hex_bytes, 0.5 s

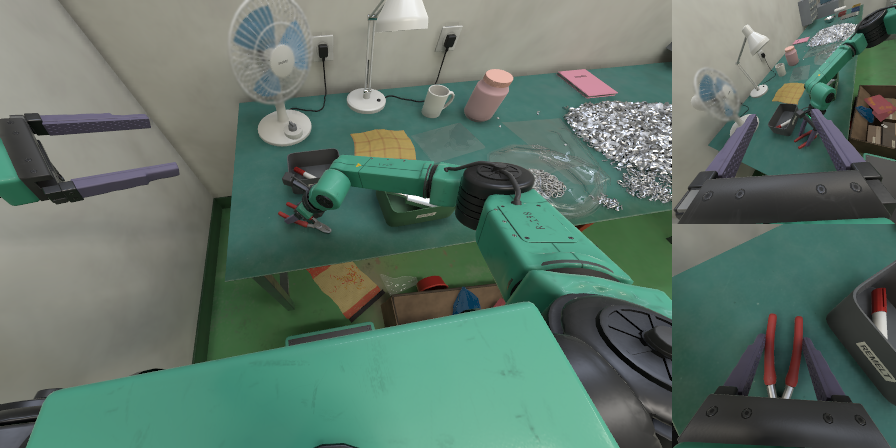R -124 569 369, -50 82 28, 49 0 87, 54. L -252 214 249, 68 37 63, 58 25 -77, 80. Camera 1334, 0 87 50, 100 0 0

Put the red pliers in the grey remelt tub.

93384766C8088627E4735800800800800800800000
